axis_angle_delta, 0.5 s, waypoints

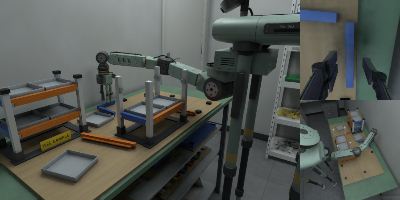R 869 118 65, -1 0 -100, 100 -2 0, 45. Base. Camera -94 958 461, 57 -76 -31, -80 -60 -1

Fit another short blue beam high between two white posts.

position: -0.1 0.0 -2.8; rotation: 0.12 -0.99 -0.12 0.2; gripper: 2.9
base: 0.0 0.0 0.0
